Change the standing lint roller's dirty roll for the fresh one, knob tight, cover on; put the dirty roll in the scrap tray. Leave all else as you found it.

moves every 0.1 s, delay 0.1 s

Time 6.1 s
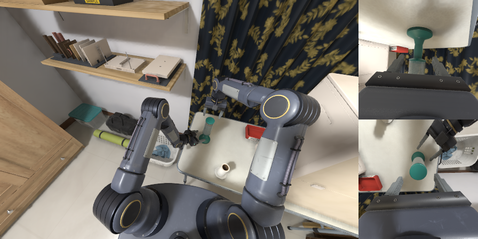C550 R557642375500600500404500526084e575555303 L546689369577545544450500587076e482587334

R499499499
hold
R499501499 L501500501
R499509499 L508504504
R500519499 L516509508
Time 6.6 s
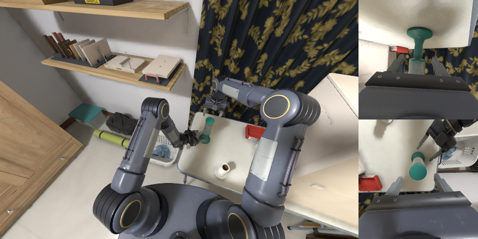C550 R557642375500600500403500526084e575555303 L547689369577545544450500587076e482587335

R500529498 L523513512
R500532498 L526515514
R500529499 L523513513
R500520499 L516509509
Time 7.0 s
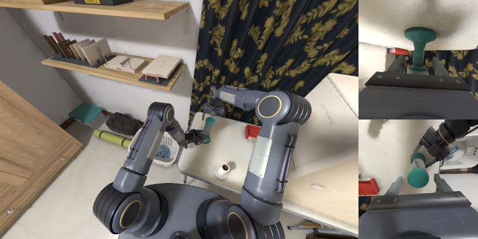C550 R557655375500600500404500526084e575559306 L557695374577545544450500587076e487594335

R499510499 L508504504
hold
hold
R499499499500500500470 L500499499500500500460
L500499499501500500460
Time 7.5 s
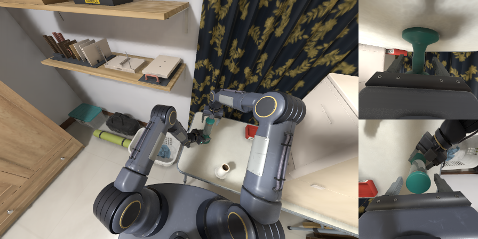C550 R557659375500600500404500526084e575561308 L560697376577545544450500587076e489598335

L500499499501500500460
L499499499
L499499500500500500460
L499499500500500500460
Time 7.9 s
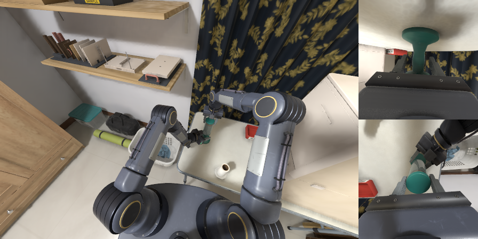C550 R557659375500600500404500526058e575561309 L560697376577545544450500587052e490598335

L499499499500500500463
R500499499500500500494
hold
hold
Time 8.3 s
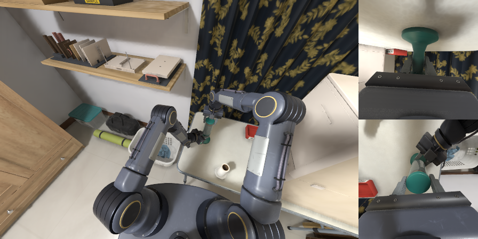C550 R557659375500600500403500526058e575561308 L560697376577545544450500587031e489597335

R499497499
R499486499
R499473499
R500459499 L500500499
R499448499 L500501499
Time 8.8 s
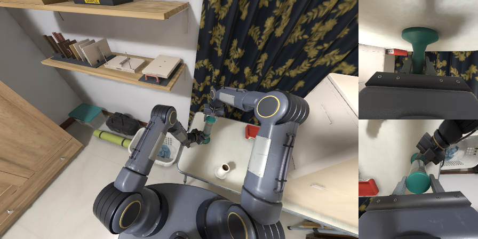C550 R557654375500600500404500526058e575559307 L560697376577545544450500587031e489597335

R499443499
R499443499
R500443499500502500500
R500443499500505500500
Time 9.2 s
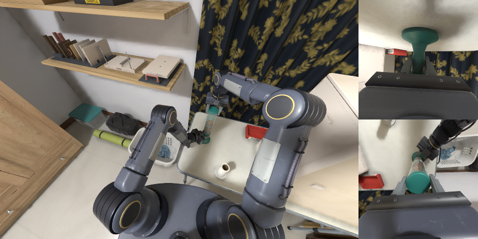C550 R557631375500600500404500526058e575553300 L560697377577545544450500587031e490598335

R500444499500508500500
R501448498500510499500
R509466493500513499500
R517491487500516500500
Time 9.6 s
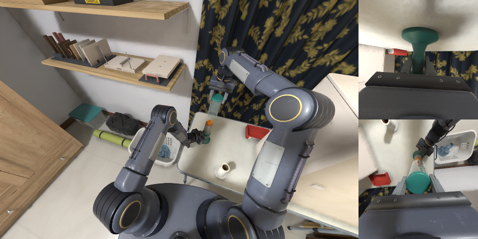C550 R557608375500600500407500536058e572549297 L560697377577545545450500587031e490598335

R522520483500515500500e516494487
R521540484500512500500
R520550485500510500500
R519550485500509500500
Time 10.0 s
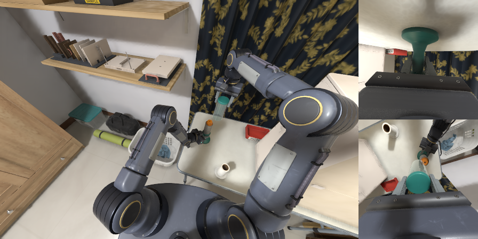C550 R565613369500600500416500554058e577547292 L560697377577545545450500587031e489598335

R520550484500509500500
R520549485500509500500
R519548485500509500500
R519550485500509500500
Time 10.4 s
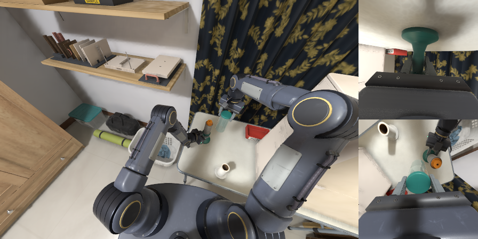C550 R574635363500600500424500565058e581547290 L560697377577545545450500587031e489598335

R519550485500509500500
R519549485500509500500
R519549485500509500500
R517548486500509500500
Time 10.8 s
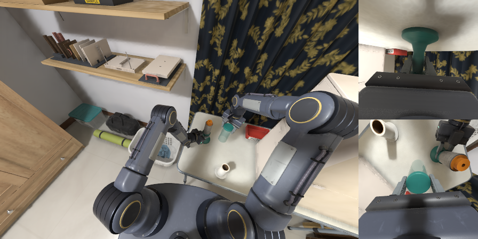C550 R582657357500600500434500575058e585551294 L560697377577545545450500587031e489598335

R511547491500507500500
R505544496501505499500
R500534498501503499500
R499522499
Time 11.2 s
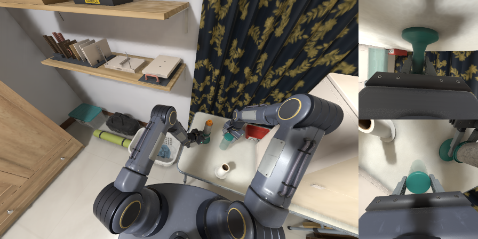C550 R587677353500600500442500581058e587559302 L560697377577545544450500587031e489598335

R499510500
hold
R499500499
hold
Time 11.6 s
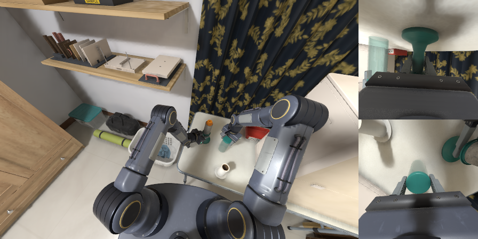C550 R587683353500600500443500582058e587562306 L560697377577545545450500587031e489598335

R499500499500500500526
hold
hold
hold
hold
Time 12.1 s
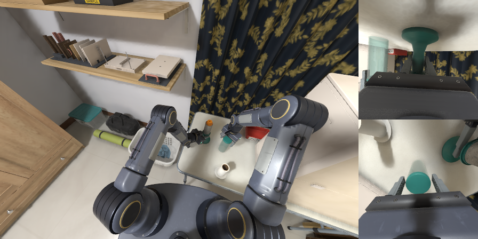C550 R587683353500600500443500582080e587562305 L560697377577545545450500587031e489598335

hold
R500496499
R500485499
R499472500500503500480
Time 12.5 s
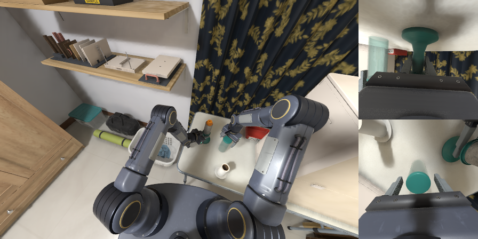C550 R587682353500600500443500582084e587562305 L560697377577545545450500587031e489598335

R495461503500517500500
R490458506500533500500e487481486
R478462514500545500500
R468471521500550500500
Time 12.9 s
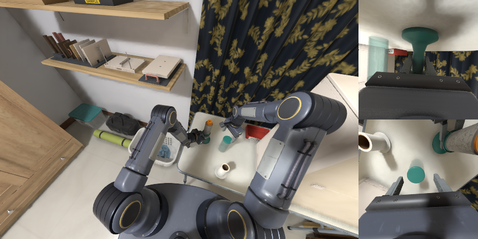C550 R584667355500600500473500596074e583554299 L560697377577545545450500587031e489598335

R462475525500552500500
R462475525500553500500
R462475525500554500500
R463476525500553500500
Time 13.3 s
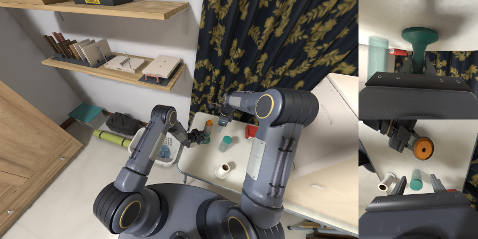C550 R569656366500600500547500588064e569552301 L560697377577545545450500587031e490598335

R469480521500543500500
R477485515501532500500
R487491508501518500500
R496497502500507500500
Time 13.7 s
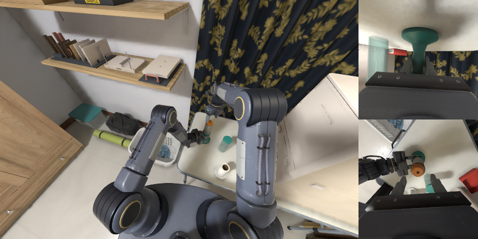C550 R557648374500600500587500549064e555554304 L560697376577545545450500587031e490598335

hold
hold
hold
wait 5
R500509500500512500490
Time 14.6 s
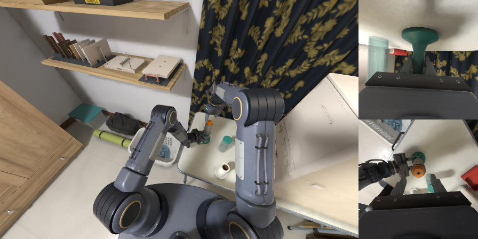C550 R557648374500600500588500547064e554554304 L560697377577545545450500587031e490598335

R500519501500522500500
R500523500500522500500
R500519500501516500500
R500512499501509500500
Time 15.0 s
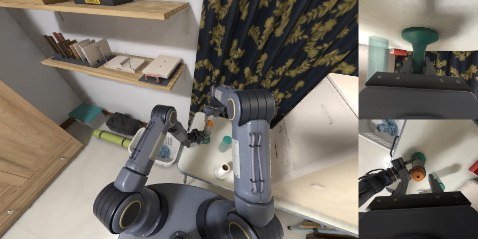C550 R557655375500600499597500525054e552557307 L560697376577545545450500587031e490598335

R500504499500503500460
R500499499500500500460
R499499499500499500460
R500499499
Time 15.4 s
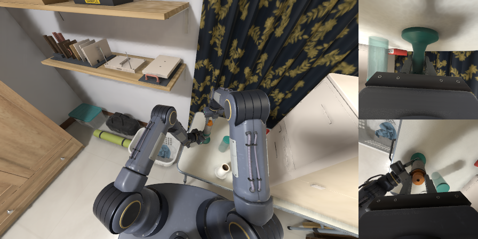C550 R557658375500600500598500517031e551558308 L560697376577545545450500587031e490598335

hold
R500499499500500500500
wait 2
R500499499500478500500
R500499499500456500500
R500499499500446500500
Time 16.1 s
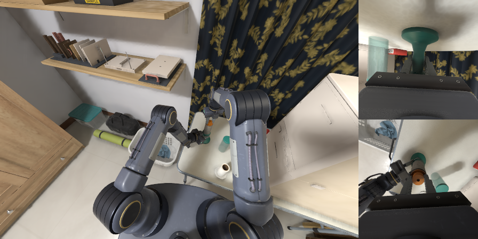C550 R557658375500600500596500529031e552558308 L560697376577545545450500587031e490598335

R500499499500444500500
R500499499500446500500
R500499499500446500500
R500499499500446500500
